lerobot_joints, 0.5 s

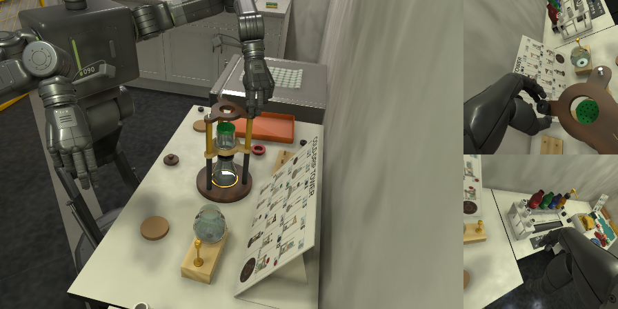R joints 84 54 -63 114 -121 101 -111, 479 -267 342, 0 0 -100, 94 -34 0, 69, tips 16 5 124, 21 90 125, 4 89 125, -10 40 66, -21 39 60. L joints 118 53 -115 100 98 -49 13, 517 214 317, 0 1 -100, -84 54 1, 34, tips 15 -23 124, 24 -71 126, 6 -71 125, -10 -40 65, -22 -40 57. Torso joints 380. Base. Camera 1048 -465 803, -52 60 -61, 73 68 4
{"right_j1.pos": 83.5, "right_j2.pos": 54.4, "right_j3.pos": -63.2, "right_j4.pos": 113.8, "right_j5.pos": -121.5, "right_j6.pos": 100.6, "right_j7.pos": -111.0, "right_grip.pos": 72, "right_thumb_x.pos": 15.5, "right_thumb_y.pos": 5.2, "right_thumb_z.pos": 124.3, "right_index_x.pos": 21.1, "right_index_y.pos": 89.9, "right_index_z.pos": 125.2, "right_middle_x.pos": 3.6, "right_middle_y.pos": 89.4, "right_middle_z.pos": 124.9, "right_ring_x.pos": -9.9, "right_ring_y.pos": 40.2, "right_ring_z.pos": 66.3, "right_little_x.pos": -21.4, "right_little_y.pos": 39.2, "right_little_z.pos": 59.8, "left_j1.pos": 117.9, "left_j2.pos": 52.8, "left_j3.pos": -114.9, "left_j4.pos": 99.9, "left_j5.pos": 97.8, "left_j6.pos": -49.3, "left_j7.pos": 13.2, "left_grip.pos": 35, "left_thumb_x.pos": 15.5, "left_thumb_y.pos": -22.8, "left_thumb_z.pos": 124.1, "left_index_x.pos": 24.2, "left_index_y.pos": -71.5, "left_index_z.pos": 125.6, "left_middle_x.pos": 6.5, "left_middle_y.pos": -71.2, "left_middle_z.pos": 125.1, "left_ring_x.pos": -10.0, "left_ring_y.pos": -40.4, "left_ring_z.pos": 65.1, "left_little_x.pos": -22.1, "left_little_y.pos": -40.5, "left_little_z.pos": 56.6, "t1.pos": 380.4, "forward.pos": 0.0, "left.pos": 0.0, "turn_left.pos": 0.0}

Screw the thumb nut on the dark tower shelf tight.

{"right_j1.pos": 83.4, "right_j2.pos": 54.4, "right_j3.pos": -63.3, "right_j4.pos": 113.9, "right_j5.pos": -121.6, "right_j6.pos": 100.5, "right_j7.pos": -111.0, "right_grip.pos": 72, "right_thumb_x.pos": 15.4, "right_thumb_y.pos": 5.4, "right_thumb_z.pos": 124.3, "right_index_x.pos": 21.1, "right_index_y.pos": 89.8, "right_index_z.pos": 125.2, "right_middle_x.pos": 3.6, "right_middle_y.pos": 88.8, "right_middle_z.pos": 125.7, "right_ring_x.pos": -10.4, "right_ring_y.pos": 39.9, "right_ring_z.pos": 66.2, "right_little_x.pos": -21.2, "right_little_y.pos": 39.2, "right_little_z.pos": 59.9, "left_j1.pos": 121.7, "left_j2.pos": 42.0, "left_j3.pos": -118.7, "left_j4.pos": 106.1, "left_j5.pos": 73.4, "left_j6.pos": -71.8, "left_j7.pos": 85.4, "left_grip.pos": 36, "left_thumb_x.pos": 15.6, "left_thumb_y.pos": -22.6, "left_thumb_z.pos": 124.2, "left_index_x.pos": 24.2, "left_index_y.pos": -70.8, "left_index_z.pos": 125.6, "left_middle_x.pos": 6.5, "left_middle_y.pos": -71.4, "left_middle_z.pos": 125.0, "left_ring_x.pos": -9.9, "left_ring_y.pos": -40.4, "left_ring_z.pos": 65.7, "left_little_x.pos": -21.2, "left_little_y.pos": -39.5, "left_little_z.pos": 60.0, "t1.pos": 381.2, "forward.pos": 0.0, "left.pos": -0.1, "turn_left.pos": 0.0}
